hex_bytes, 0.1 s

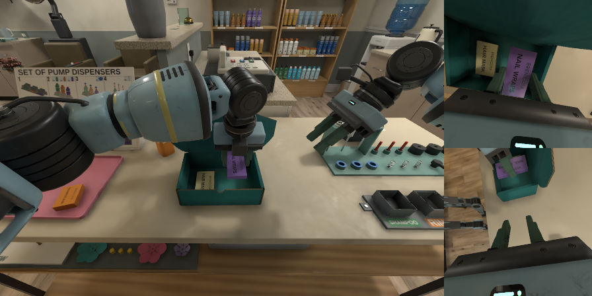R 234 254 347, -58 82 -1, -1 0 100, 34. L 38 322 347, 0 98 18, 100 -1 2, 49. Base. Camera 1224, 0 62 78, 100 0 0

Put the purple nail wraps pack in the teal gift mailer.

800800800800800800B197DC7FF8C1800800800962800800800
